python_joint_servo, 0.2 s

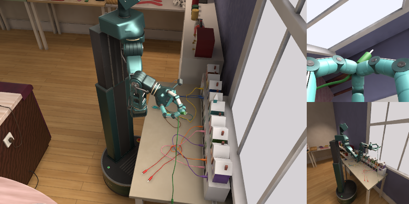R joints 42 48 122 59 -105 58, 584 -249 609, 96 -29 -3, -24 -83 50, 0, tips 0 -10 137, 5 3 135, -9 5 137. Torso joints 737. Base. Camera 939 -867 1309, -47 57 -67, 77 64 2
arm.servo_j([0.732, 0.845, 2.121, 1.022, -1.837, 1.015])
arm.gripper.move(0.000)
arm.move_thumb(0.000, -0.010, 0.137)
arm.move_index(0.005, 0.003, 0.135)
arm.move_middle(-0.009, 0.005, 0.137)
torso.move(0.737)
base.move(0.000, 0.000, 0.000)

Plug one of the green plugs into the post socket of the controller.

arm.move_thumb(0.000, -0.002, 0.131)
arm.move_index(-0.002, -0.001, 0.129)
arm.move_middle(0.001, -0.001, 0.129)
